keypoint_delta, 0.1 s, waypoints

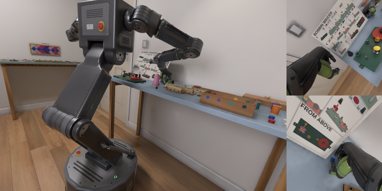R 197 197 1083, 5 100 -6, 75 0 66, 13, tips 17 27 106, 17 67 108, 6 43 75, -10 40 66, -21 39 60. L -244 -10 1330, 0 100 1, -93 0 -36, 13, tips 15 -27 124, 15 -67 125, 6 -44 74, -10 -41 66, -21 -40 60. Base. Camera 1005, 3 28 96, 100 -9 0

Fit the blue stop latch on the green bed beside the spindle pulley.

R500511500504500504497500498t500500500i500500500m500500500r500500500l500500500 L500500500504500502496500498i500500500m500500500r500500499l500500499 B500500500
